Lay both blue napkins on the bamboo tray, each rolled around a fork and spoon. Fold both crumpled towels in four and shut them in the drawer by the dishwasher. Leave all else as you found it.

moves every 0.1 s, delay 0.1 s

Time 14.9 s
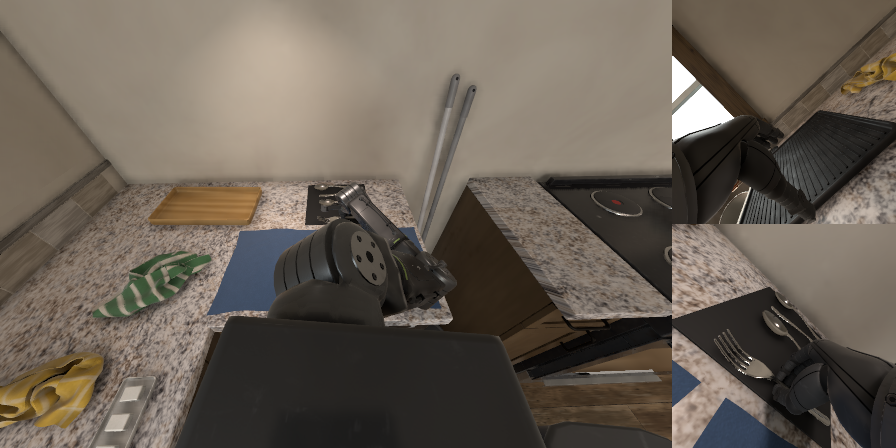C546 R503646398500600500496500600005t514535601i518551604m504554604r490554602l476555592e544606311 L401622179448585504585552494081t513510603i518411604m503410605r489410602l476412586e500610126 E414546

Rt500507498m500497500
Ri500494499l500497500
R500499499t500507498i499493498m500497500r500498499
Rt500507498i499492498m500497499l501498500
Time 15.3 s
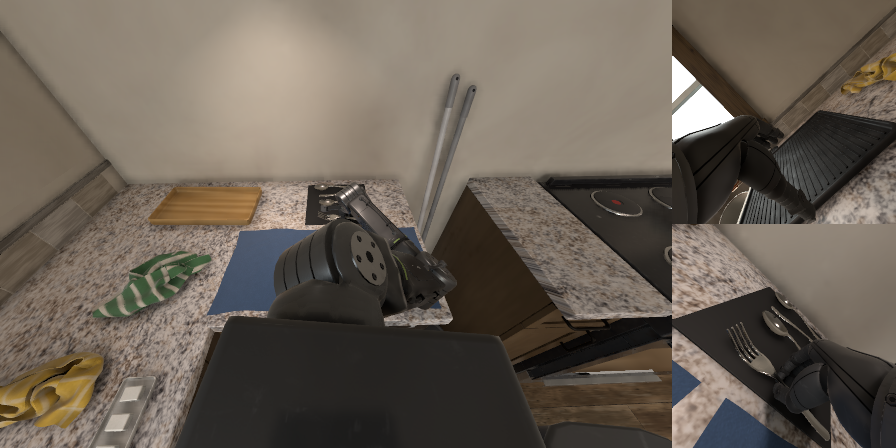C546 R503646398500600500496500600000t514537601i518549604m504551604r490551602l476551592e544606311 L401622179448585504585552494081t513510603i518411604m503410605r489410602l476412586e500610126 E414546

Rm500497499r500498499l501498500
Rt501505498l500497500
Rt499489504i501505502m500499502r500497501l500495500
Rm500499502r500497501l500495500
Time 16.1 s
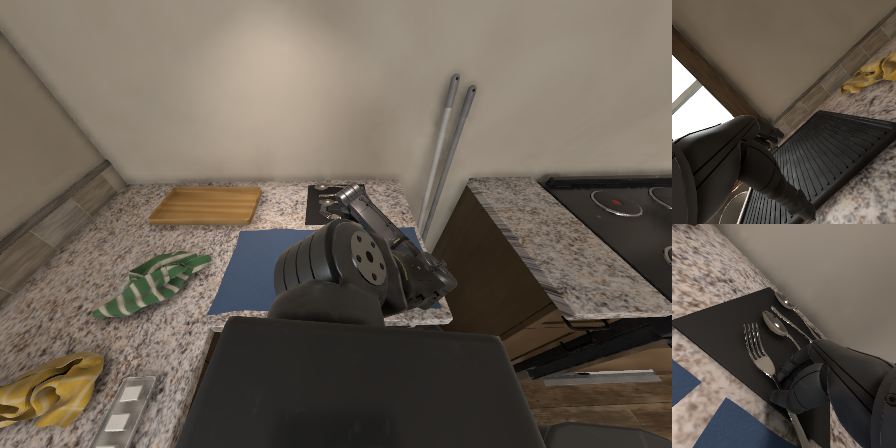C546 R503646398500600500496500600008t512529605i518552606m504545605r490544602l477544592e544606311 L401622179448585504585552494081t513510603i518411604m503410605r489410602l476412586e500610126 E414546

Rt501508498i500495499m500500499r500500499l500501500
Rt502515495i500491498m500499498r500501500
Rt502519493i499490497m500498498
Rt501515494m500495497
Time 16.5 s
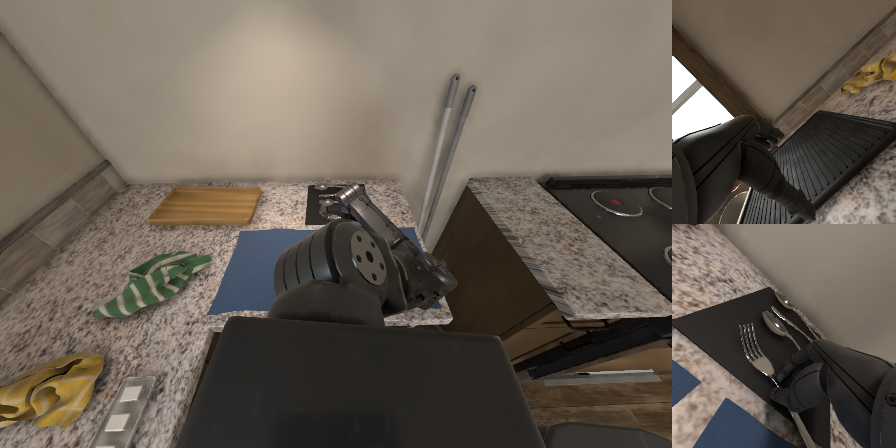C546 R503646398500600500496500600001t513533603i518548605m503546605r490543602l477545592e544606311 L401622179448585504585552494081t513510603i518411604m503410605r489410602l476412586e500610126 E414546

Rt501511496i499494498m500497499r500497499l500499500
hold
hold
Rt501509496i500492497m500497499l500499500
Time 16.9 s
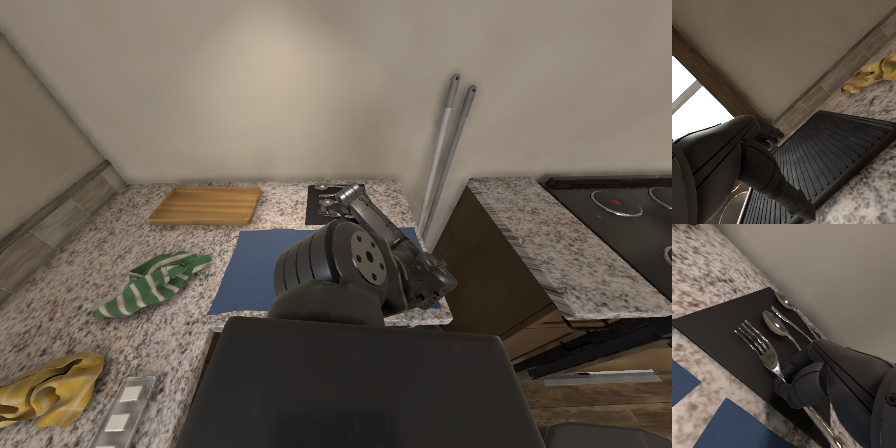C546 R503646398500600500496500600000t513540602i517547605m503543604r489541602l477544592e544606311 L401622179448585504585552494081t513510603i518411604m503410605r489410602l476412586e500610126 E414546

Rr500499500
Rl500499500
hold
Rm501498499r500499500
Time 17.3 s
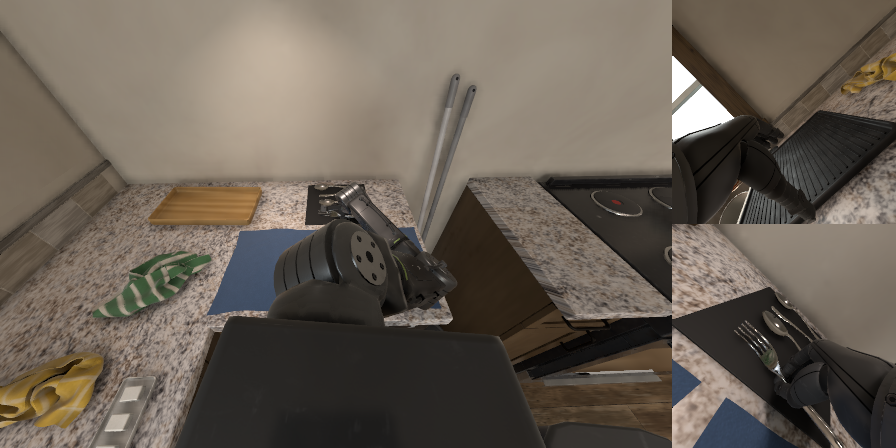C546 R503646398500600500496500600000t513540602i517547605m503542604r489540602l476544592e544606311 L401622179448585504585552494081t513510603i518411604m503410605r489410602l476412586e500610126 E414546

hold
Rl501499500
hold
hold
R500499499
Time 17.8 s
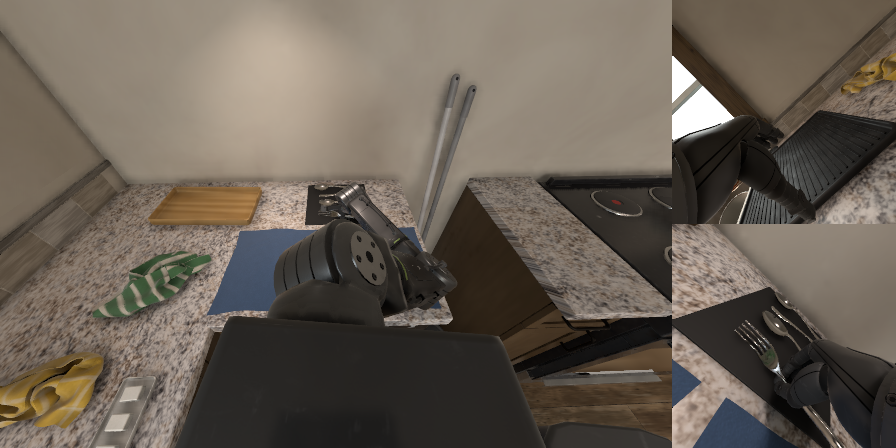C546 R503646398500600500496500600000t513540602i517547605m504542604r489540602l477543592e544606311 L401622179448585504585552494081t513510603i518411604m503410605r489410602l476412586e500610126 E414546

hold
hold
R500496499
R500492500
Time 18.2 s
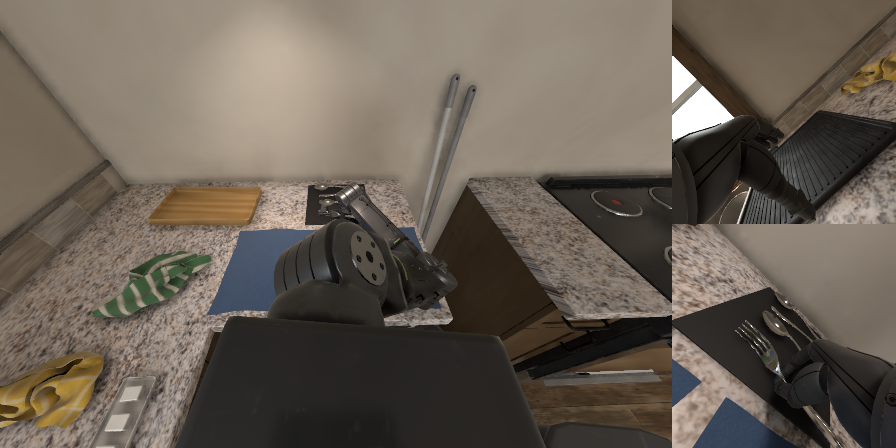C546 R503645398500600500496500600000t513540602i517547605m504542604r489539602l477543592e544606311 L401622179448585504585552494081t513510603i518411604m503410605r489410602l476412586e500610126 E414546

R500487500
R500485500
R499483499
R497483497
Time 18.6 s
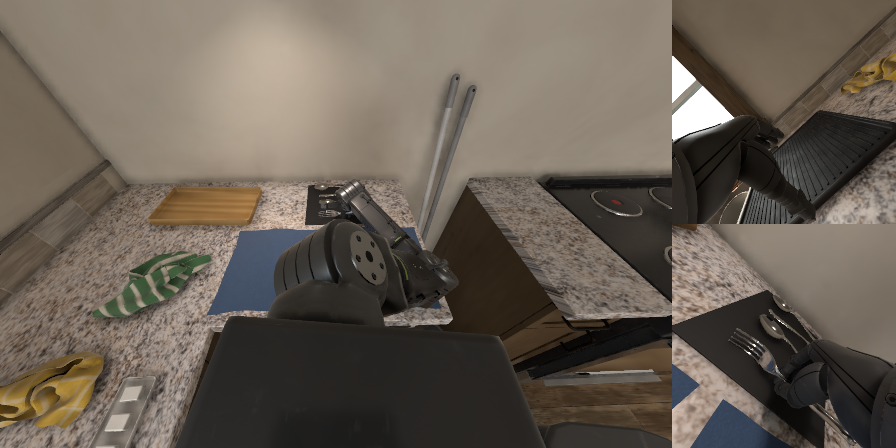C546 R503642398500600500496500600000t513540602i517547605m504542604r489539602l477543592e544605311 L401622179448585504585552494081t513510603i518411604m503410605r489410602l476412586e500610126 E414546

R494484496
R492485494t501504499i500495499m500499500
R490486493t500499500i500497499m500500501r500501500
R490488493
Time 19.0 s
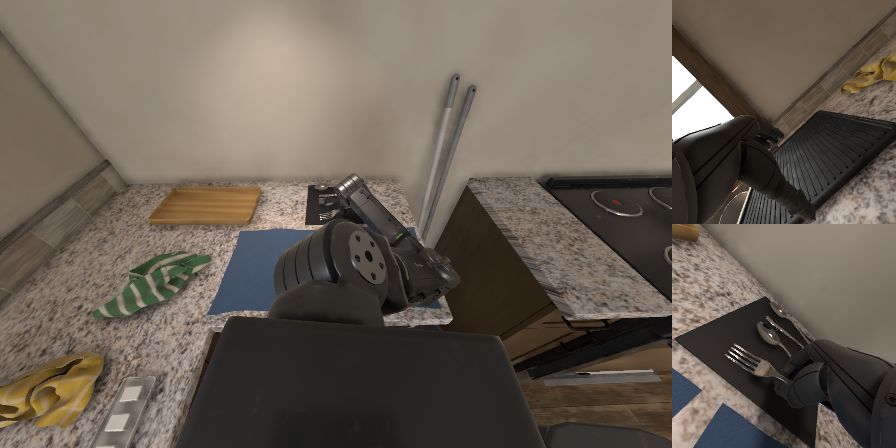C546 R501637397500600500496500600000t513540602i518547605m504542604r489539602l477543592e545604312 L401622179448585504585552494081t513510603i518411604m503410605r489410602l476412586e500610126 E414546

R491491494t500501500m500499500r501500500l500499500
R493494495r500501500l500501500
R495496496
Rl500500499
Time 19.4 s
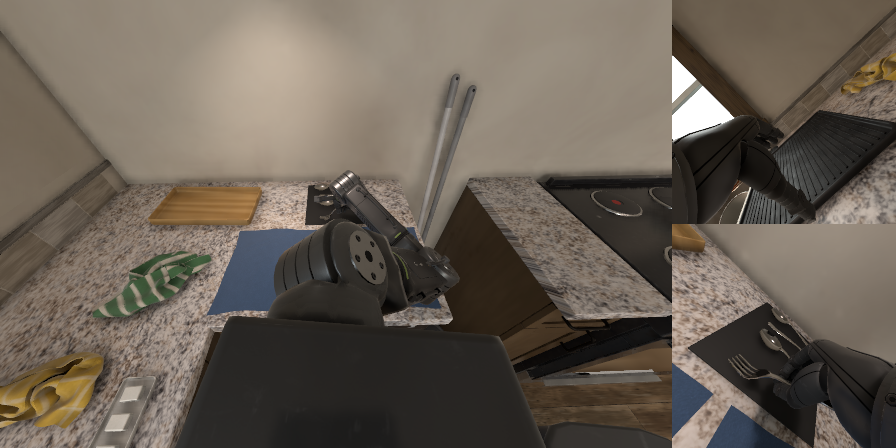C546 R498634395500600500496500600000t513538603i518547605m504542605r490540602l477542592e545604313 L401622179448585504585552494081t513510603i518411604m503410605r489410602l476412586e500610126 E414546

Rl500499500
hold
hold
R502502502
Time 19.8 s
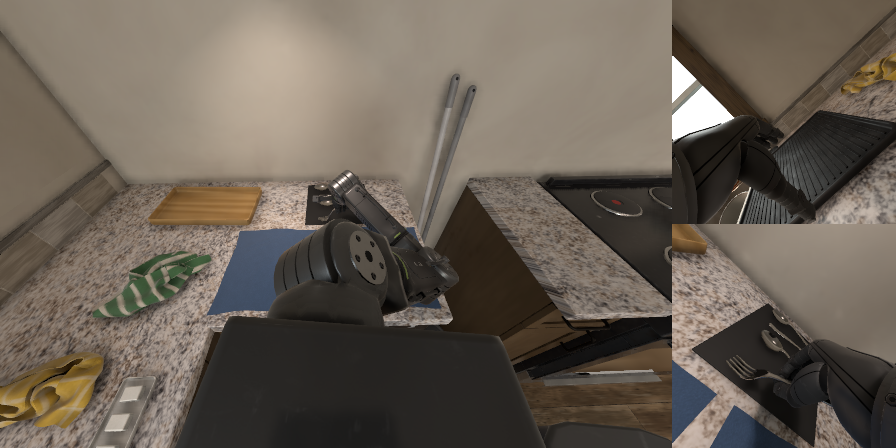C546 R498633395500600500496500600000t513538603i518547605m504542605r489541602l477542592e545604313 L401622179448585504585552494081t513510603i518411604m503410605r489410602l476412586e500610126 E414546

R504506503
R506511506l500502500
R508514506
R508516507
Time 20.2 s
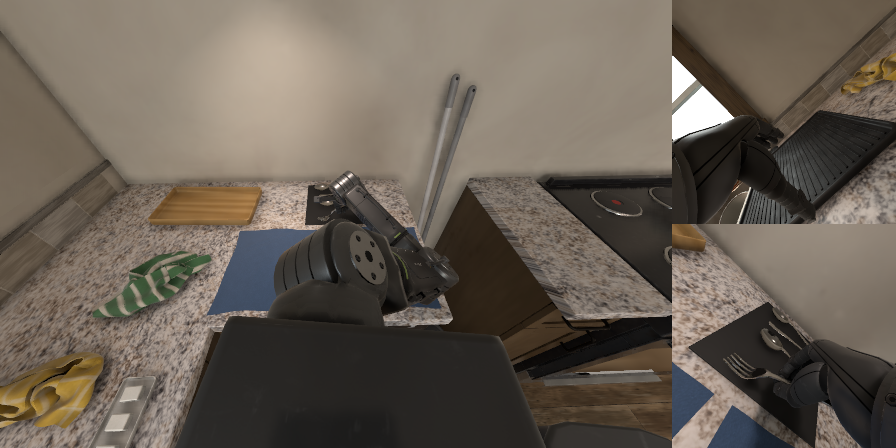C546 R499635396500600500496500600000t513538603i518547605m504542605r489541602l477542592e544604313 L401622179448585504585552494081t513510603i518411604m503410605r489410602l476412586e500610126 E414546

R508518506
R508520504
R507520503
R505515501
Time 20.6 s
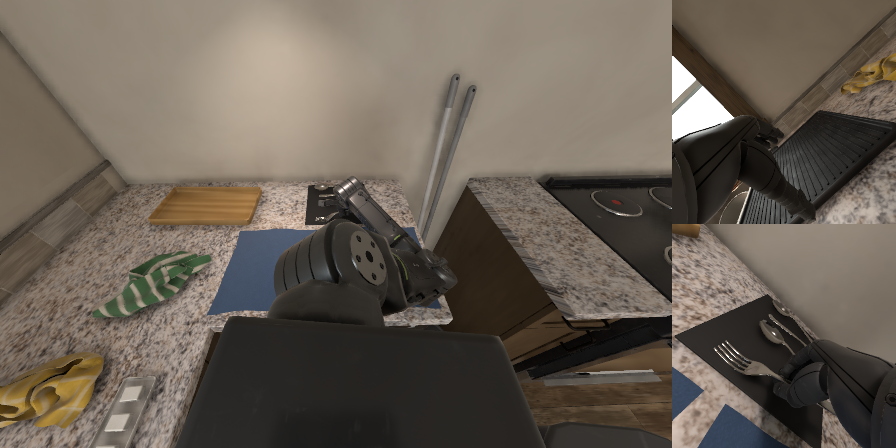C546 R502641398500600500496500600000t513538603i518547605m504542605r489541602l477544592e544605312 L401622179448585504585552494081t513510603i518411604m503410605r489410602l476412586e500610126 E414546

hold
R501503500t500500499i500498500m500501500r500502500l500501500
Rt500495501i500500501m500504500r500505501l500504500
R500500499t499491502i500503501m500508501r500508500l499507500
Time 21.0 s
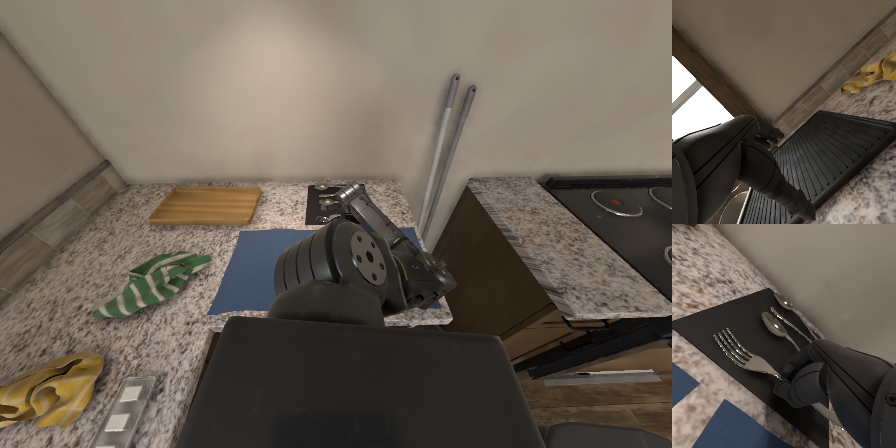C546 R503645399500600500496500600000t513538603i518547605m504542605r489541602l477544592e543606311 L401622179448585504585552494081t513510603i518411604m503410605r489410602l476412586e500610126 E414546

Ri500503500m500507500r500508500l499507500
Rr500505500l500504500
hold
Rt500499500
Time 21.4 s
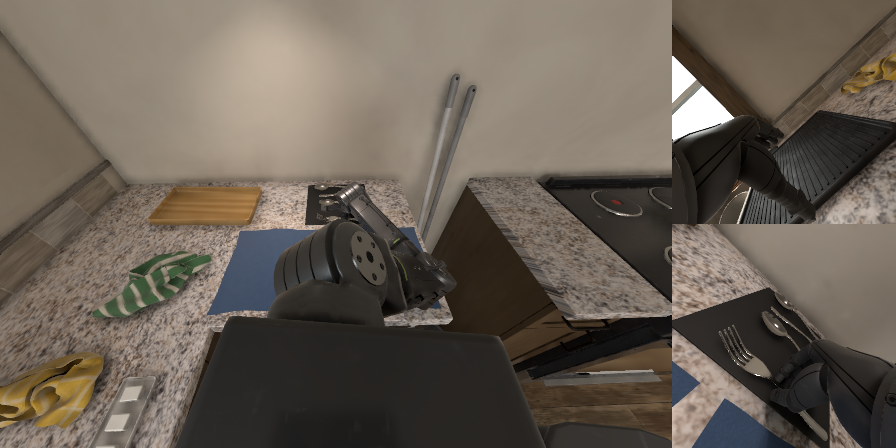C546 R503645398500600500496500600007t512530604i518550605m504549605r489550602l476551592e543606311 L401622179448585504585552494081t513510603i518411604m503410605r489410602l476412586e500610126 E414546

Rt500497500i500502500m500502500r500502500l500502500
Rt500496500i500503500m500503500r500503500l500504500
Rr500503500
hold
Rt500498500i500502500m500502500r500502500l500502500
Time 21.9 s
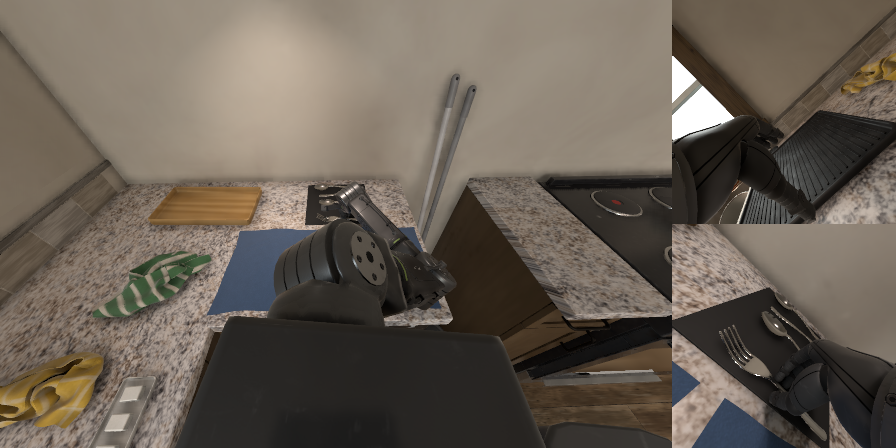C546 R503645398500600500496500600014t512526605i518552605m504552605r489553602l477555592e543606311 L401622179448585504585552494081t513510603i518411604m503410605r489410602l476412586e500610126 E414546

Rt500497500i500503500m500503500r500503500l500503500
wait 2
Rt501498500i500502500m500502500r500502500l500502500
Ri500502500
hold
Rt500499500
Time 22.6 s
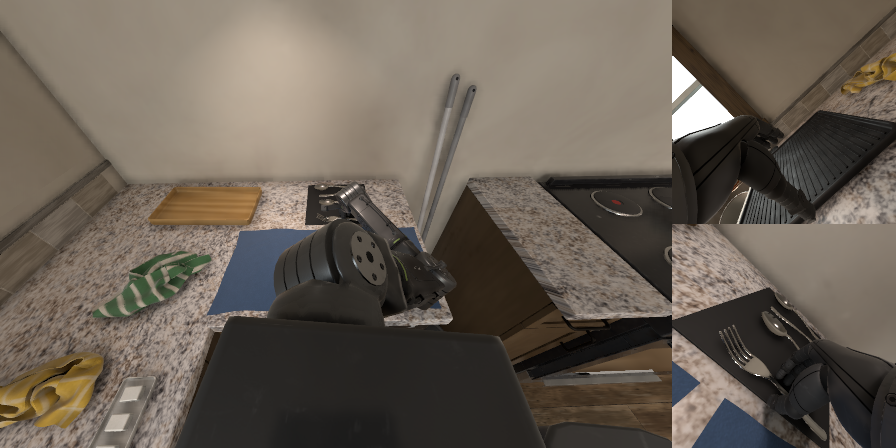C546 R503645398500600500496500600022t513522605i518557605m504557605r489557602l477559592e543606311 L401622179448585504585552494081t513510603i518411604m503410605r489410602l476412586e500610126 E414546

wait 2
R499499501500502500500t500501500i500499500r500499500l500499500
R498498501500505500500t500503500i500497500m500498500r500497500l500497500
R496498502500507500500t500504499i500498499m500499500
R496498502500507500500t500508498i500496499m500498500
R496498502500505499500t500501500i500499500m500501500
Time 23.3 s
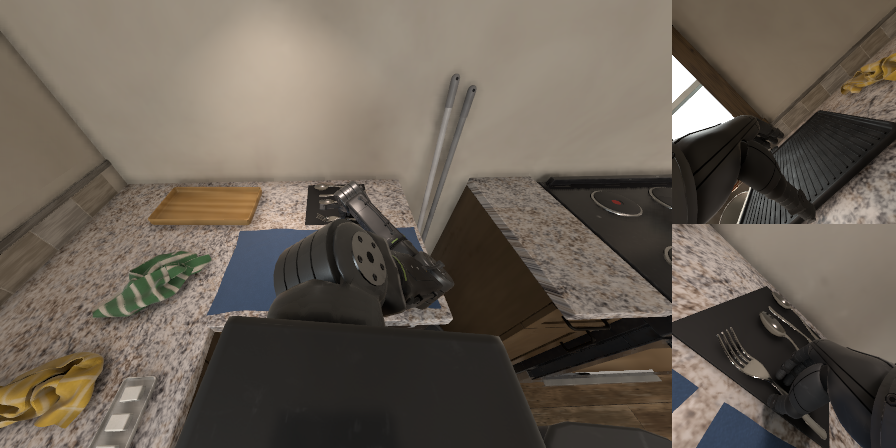C546 R503645399500600500500500600019t513524604i518555605m504556605r489555602l476557592e542607311 L401622179448585504585552494081t513510603i518411604m503410605r489410602l476412586e500610126 E414546

Rt500503500i500498500m500499500
R499499500t500505499i500497500m500499500
Rt500500501i500498500m500496500r500498500l500498500
Rt500501500m500499500
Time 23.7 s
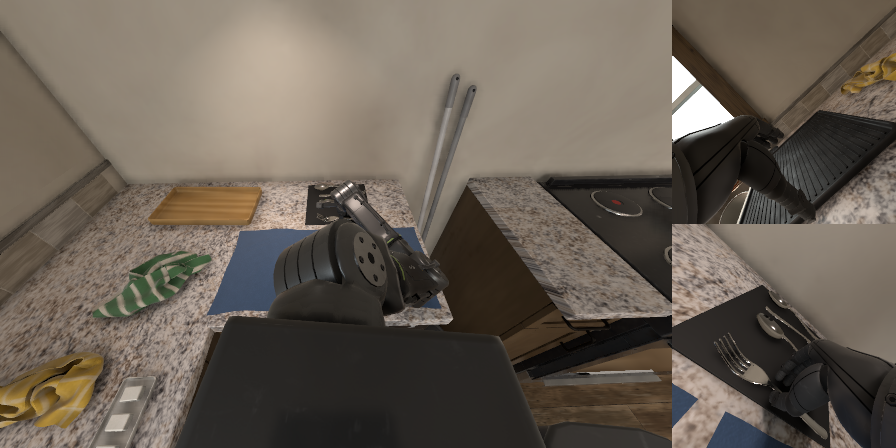C546 R502645399501600500504500600014t513528604i518553605m504555605r489555602l476557592e541607312 L401622179448585504585552494081t513510603i518411604m503410605r489410602l476412586e500610126 E414546

Rt500503500i500498500m500499500r500496500l500496500
Rt501507498i500496499m500499500
Rt500500501i500499500r500498500
Rt500499500i500501500m499500500
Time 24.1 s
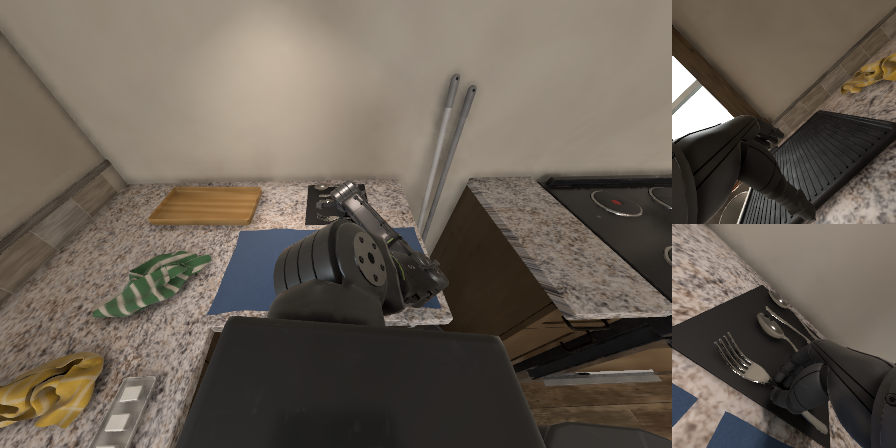C546 R502645399501600500504500600008t513531604i518550605m504553605r489551602l476553592e541607312 L401622179448585504585552494081t513510603i518411604m503410605r489410602l476412586e500610126 E414546

Rt500502499i500499500m500499500r500497500l500497500
Rt500507497i499496499m500498499r500500501l501500500
Rt500504499i500497500m500499500r500498500l501498500
Rt500495502i500502501m500496501
Rt500497501i500501500m500501500r500497500l500497500
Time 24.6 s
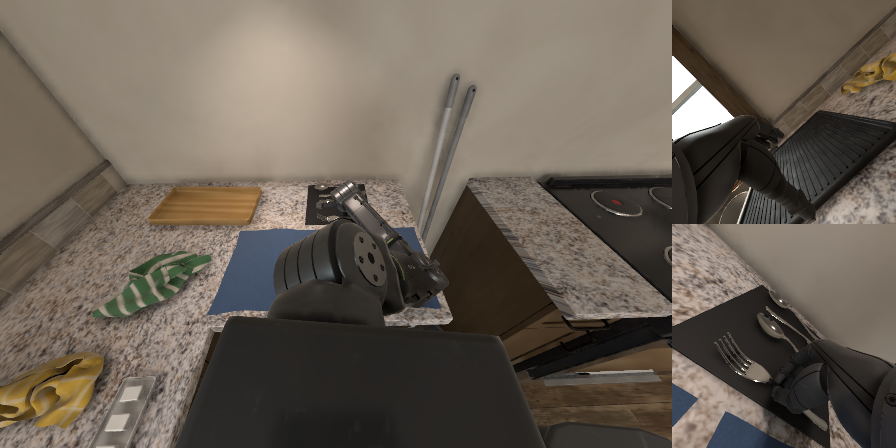C546 R502645399501600500504500600004t513533603i517549605m503551604r489550603l477551592e541607312 L401622179448585504585552494081t513510603i518411604m503410605r489410602l476412586e500610126 E414546

Rt501503499i500498499m500500499r500498500
Rt501508498i500495499m500498499r500497500l500497500
Rt500506498i500496499m500498500r500498499
Rt500504499
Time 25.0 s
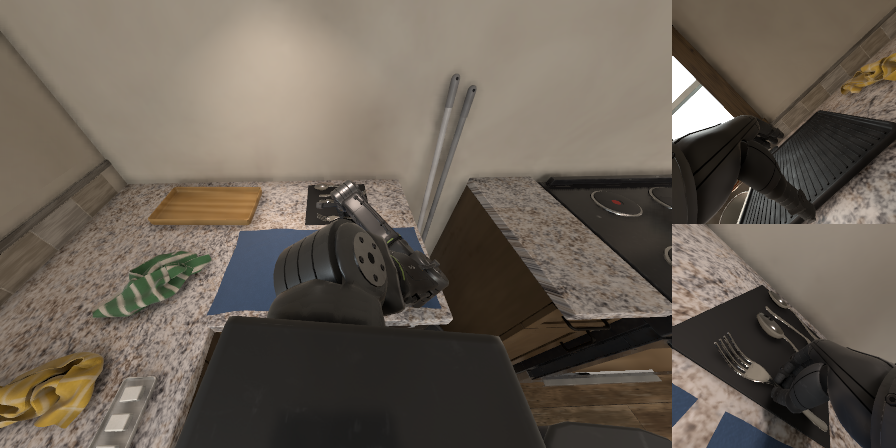C546 R502645399501600500504500600004t513533603i518549605m503551604r489547603l477548592e541607312 L401622179448585504585552494081t513510603i518411604m503410605r489410602l476412586e500610126 E414546

Rr500497499
Rr500498499
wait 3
Rr501499500
hold
hold
R500498499
R500495499
R500491499t501504499
R499488499
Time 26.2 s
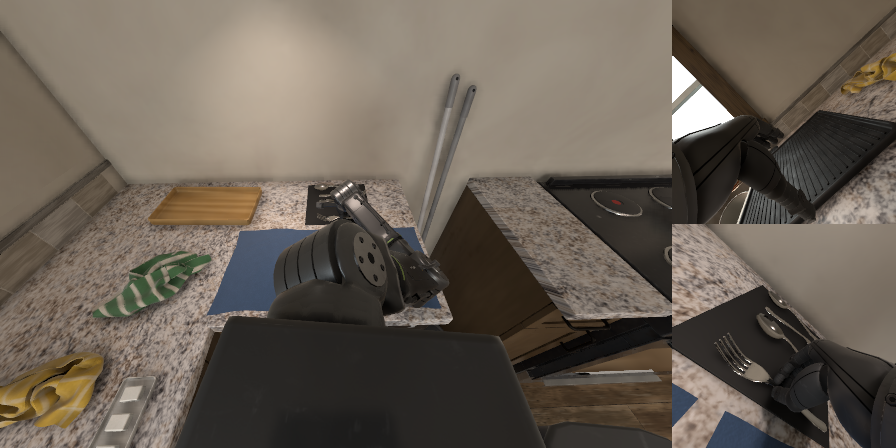C546 R502644399501600500504500600002t513534603i518548605m503549605r490546602l477547592e541607312 L401622179448585504585552494081t513510603i518411604m503410605r489410602l476412586e500610126 E414546

R498487498t500502499r500499500l500499500
R495488496t500503499i500498500m500499500
R494491496t499499502i500499501m500496501r500496500l500497500
Ri500498501
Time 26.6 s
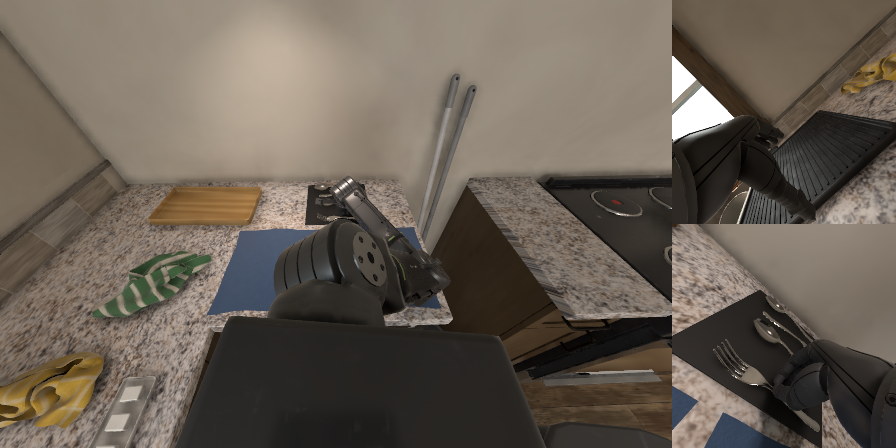C546 R501640399501600500504500600000t513536602i518546604m503549605r490545602l477546592e541606313 L401622179448585504585552494081t513510603i518411604m503410605r489410602l476412586e500610126 E414546

Rt499500502i500497501m500496501
Ri500496500
Rt501504499i500498499m500498499
Rt501501499i500502500m500498498
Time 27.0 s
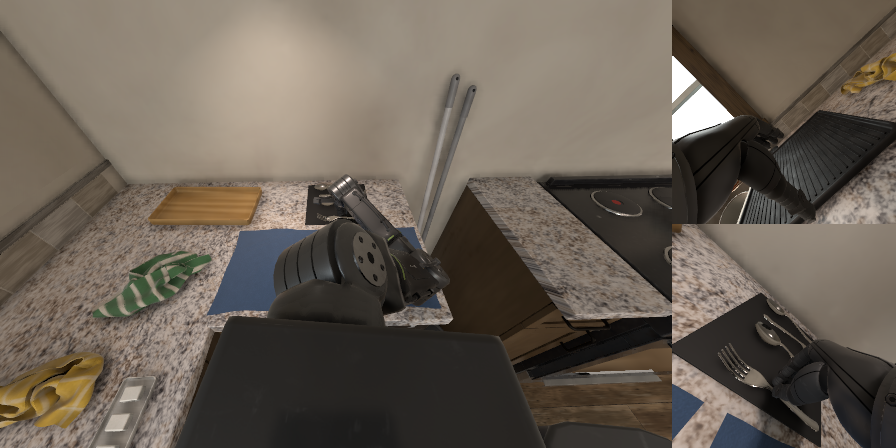C546 R500639398501600500504500600000t512535605i518545606m503545606r490542602l477544592e541606313 L401622179448585504585552494081t513510603i518411604m503410605r489410602l476412586e500610126 E414546

Rt500489501i500514502m501493490r500497497l501499499
Rt500474502i498528502m502489476r502487482l505491491
Rt501466502i497534500m501493464r502488465l508485475
Rt500466498i496530497m501499470r501495462l505490464
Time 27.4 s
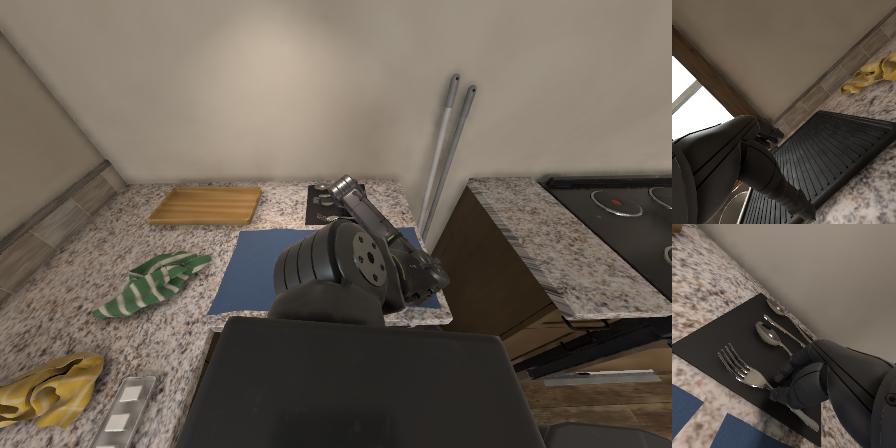C546 R500639398501600500504500600008t512526606i518557608m504536595r491537597l479541590e541606313 L401622179448585504585552494081t513510603i518411604m503410605r489410602l476412586e500610126 E414546

Rt500476497i496519496r500504473l500499469
Rt499485497r500505488
Rt500493498m500501497r500502496
Rr500501498l500501498
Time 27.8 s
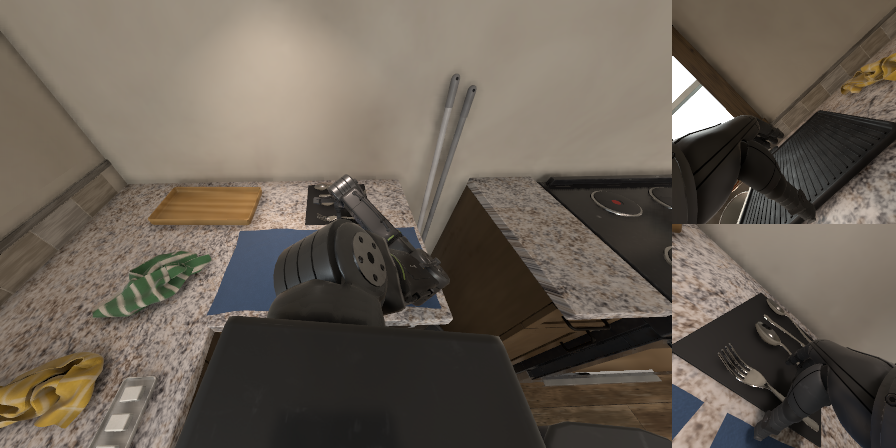C546 R500639398501600500504500600057t513492604i513588604m505535565r492533557l483532552e541606313 L401622179448585504585552494081t513510603i518411604m503410605r489410602l476412586e500610126 E414546

Rt500501500i500499500m500501498
Rt500501500l500500499
Rt500504501i500499500
R501500500i500499500
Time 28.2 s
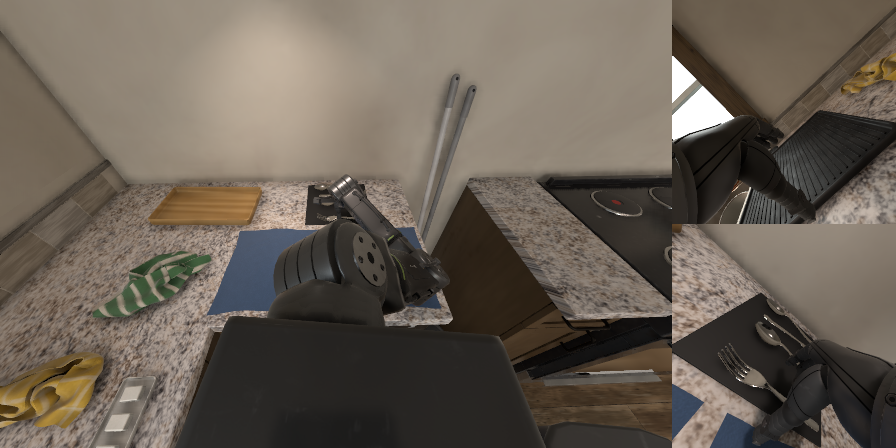C546 R500639398501600500504500600058t513491603i513585605m505536562r492534556l482533550e541606313 L401622179448585504585552494081t513510603i518411604m503410605r489410602l476412586e500610126 E414546

Rt500504501
R501501500t500504501i500501500
R501501500t500508502i500497501m500500499r500500499l500500499
Rt500503499i500501499m500500501r499500500l500499500
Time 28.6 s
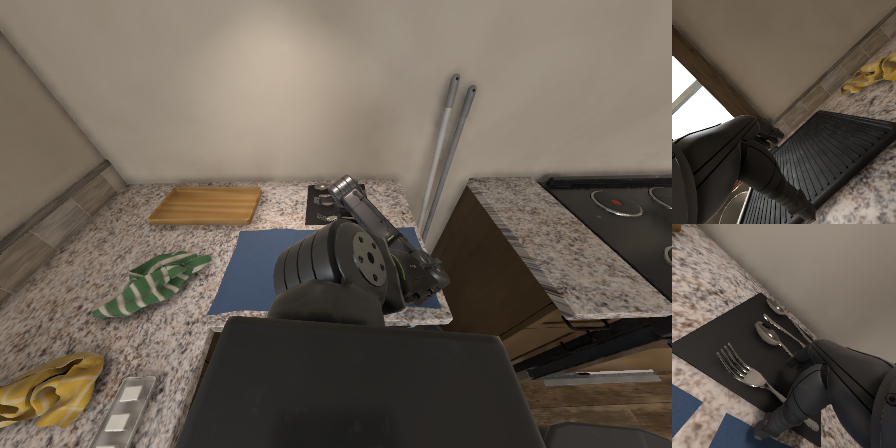C546 R500639398501600500504500600052t513495604i513581606m505537562r492534556l482533550e541606313 L401622179448585504585552494081t513510603i518411604m503410605r489410602l476412586e500610126 E414546

Rt500503496i500499498m500500501l500499500
R501500500t500501496i500500497r500500501l500500501
Rt500501499i500499499m500500499l500501500
Rt500507499i500494501m500500498r500500498l500501499
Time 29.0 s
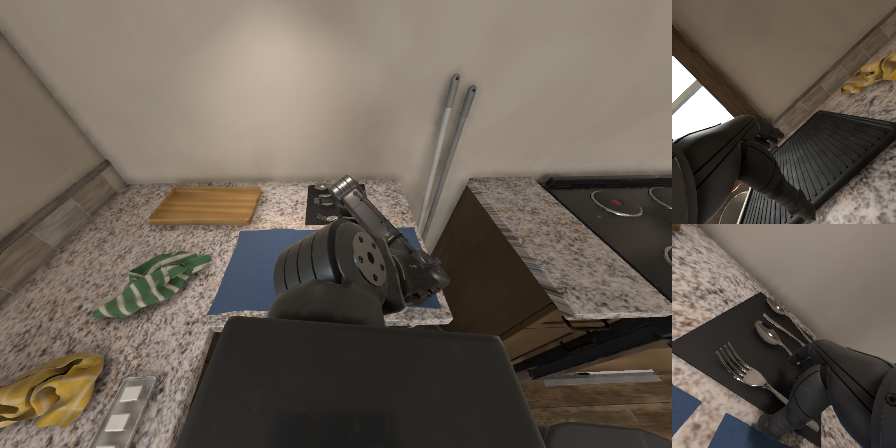C546 R500640399501600500504500600046t513500602i513580605m505537563r491534555l482532550e541606313 L401622179448585504585552494081t513510603i518411604m503410605r489410602l476412586e500610126 E414546

Rt500502497i500498497m500500499r500500499l501500500
R500501500t500502494i500497493
R501501500t500501493i500499493m500500501r500500501
Ri500498494
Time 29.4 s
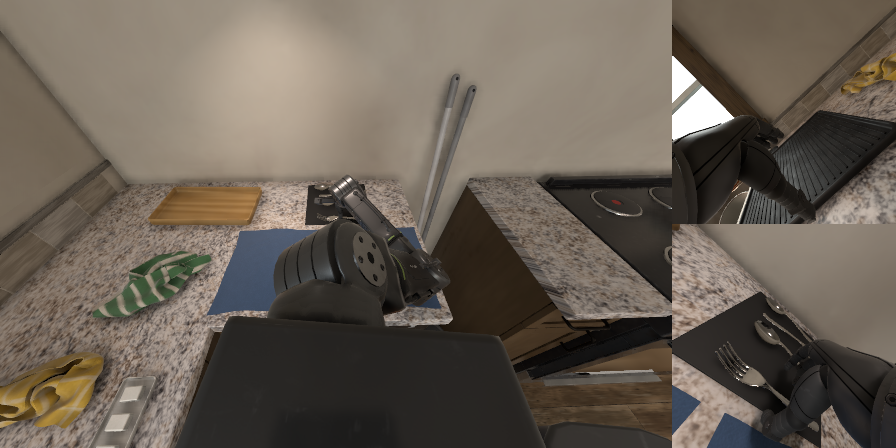C546 R501640399501600500504500600040t513504599i513576602m505537562r492534555l482533550e541606313 L401622179448585504585552494081t513510603i518411604m503410605r489410602l476412586e500610126 E414546

Rt500503499i500498500
Rt500501499i500500499
R500500499t500503497i500497496
R501501500t500503499i500497499m500500499r500500499l500500499
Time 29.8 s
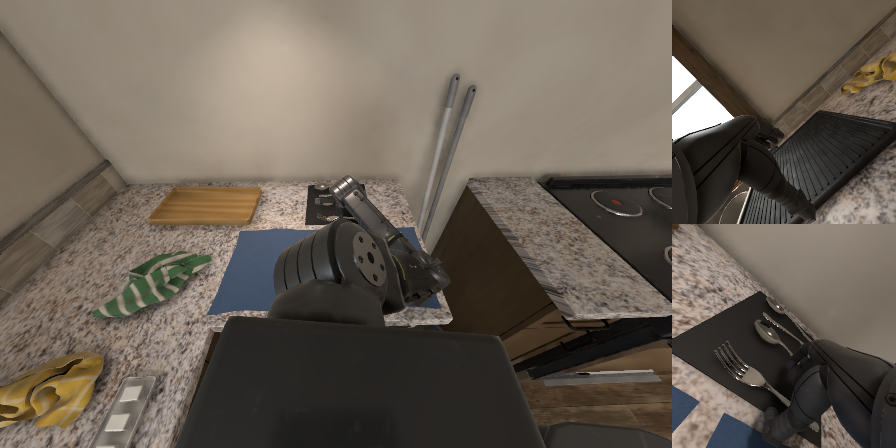C546 R501640399501600500504500600036t513506595i513574597m505537562r492534555l483533550e541606313 L401622179448585504585552494081t513510603i518411604m503410605r489410602l476412586e500610126 E414546

Rt500501498i500498497m501500500r500500501
Rt500504497i500496496m500500501r500500501
Rt500502497i500497496m500500501r500500501
Rt500500499i500501500
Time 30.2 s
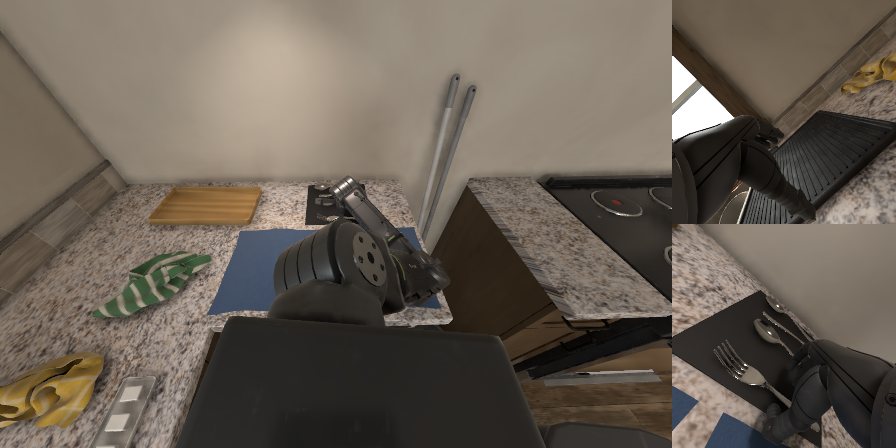C546 R501640399501600500504500600030t513510592i513569592m506536563r492534556l482533550e541607313 L401622179448585504585552494081t513510603i518411604m503410605r489410602l476412586e500610126 E414546

Rt500501500i500499500l500500501
Rt500504500i500496500
R500500500t500504499i500498499m500500499r500500499l500501500
R501501500t500501499i500499499l501500500
Rt501504500i501495500l501500500
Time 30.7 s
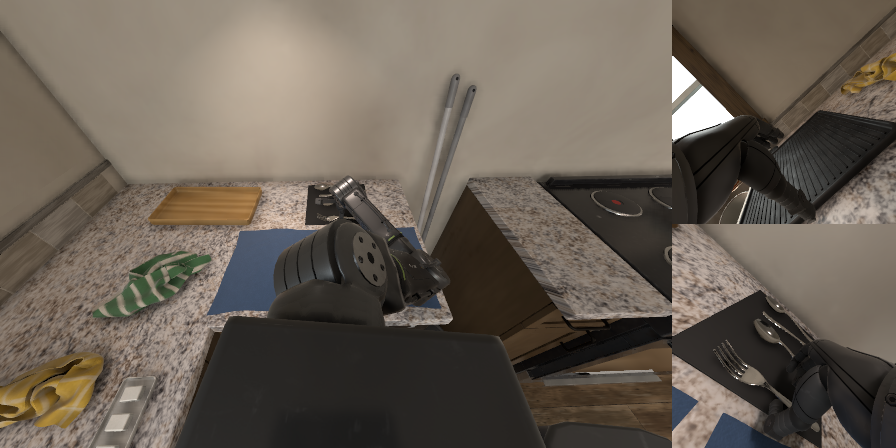C546 R501640399501600500504500600025t513514591i513566592m505537562r492534556l482533550e541607313 L401622179448585504585552494081t513510603i518411604m503410605r489410602l476412586e500610126 E414546

Rt500503500l500499500
hold
Rt500502500
hold
Rt500499500i500498499l500501500
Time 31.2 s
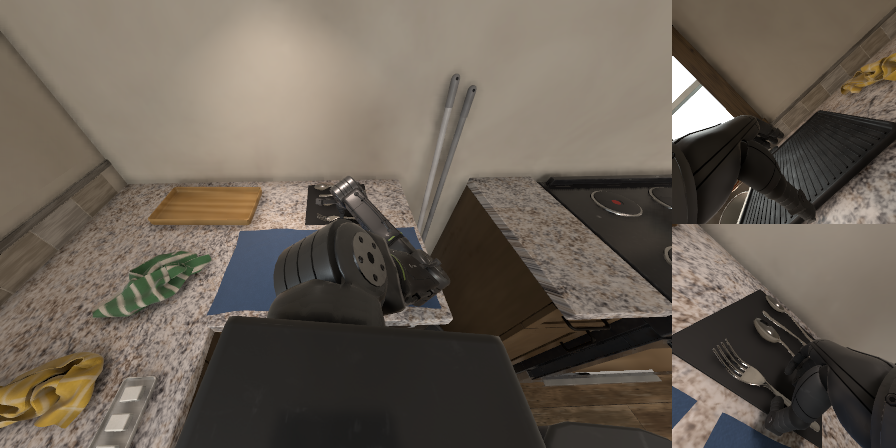C546 R502641399501600500504500600019t514517591i514561592m505537562r492534555l482532550e541607313 L401622179448585504585552494081t513510603i518411604m503410605r489410602l476412586e500610126 E414546

Ri499500500
Rt500503500i500497500
R501500500t500502500i500498500
Rt501500500i500499500
R501501500t501504500i500497500
hold
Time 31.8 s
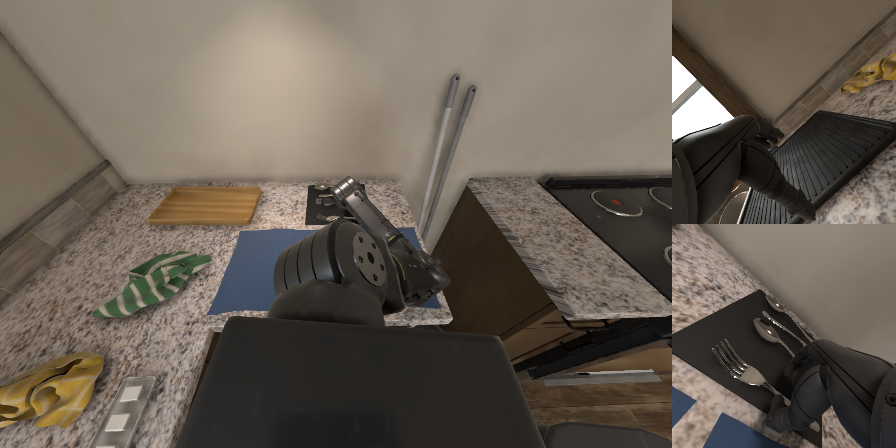C546 R502641399501600500504500600017t514518591i514558592m505537562r492534555l482533550e541607313 L401622179448585504585552494081t513510603i518411604m503410605r489410602l476412586e500610126 E414546

hold
Rt500500499i500498499
Rt500498500i500499500
Rt500499500
Rt500502499i501497499r500500499l500500499
Rt500503500i500499500r500500501l500499500
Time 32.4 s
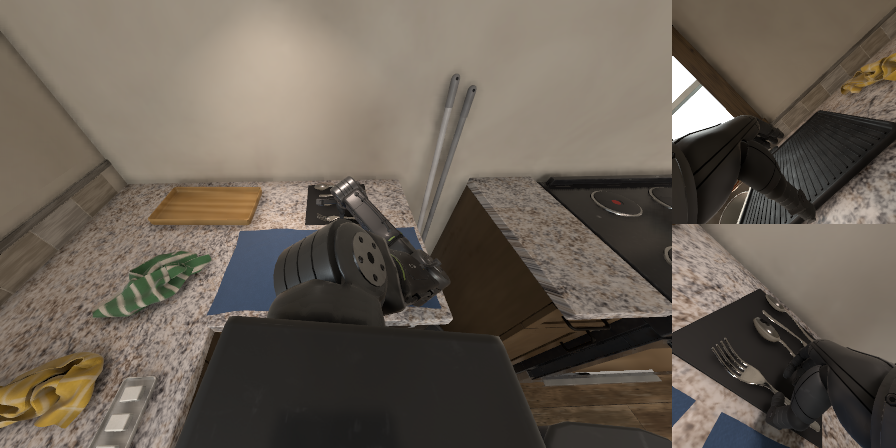C546 R502641399501600500504500600013t514520591i514555592m505536562r492534555l482533550e541607313 L401622179448585504585552494081t513510603i518411604m503410605r489410602l476412586e500610126 E414546

Rt500502500i500498500r500500501
Rt500500501i500501501r500500501
Rt500501500i500501500
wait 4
R501502500
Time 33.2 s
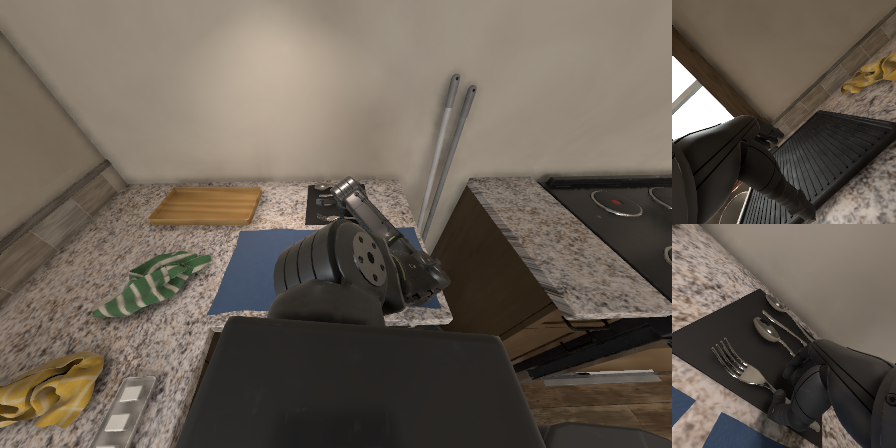C546 R502641399501600500504500600009t514524590i515555591m505536562r492534556l482532550e541607313 L401622179448585504585552494081t513510603i518411604m503410605r489410602l476412586e500610126 E414546

R501504501500499500500
R501507502500498500500
R501509502500497500500
R501510502500497500500
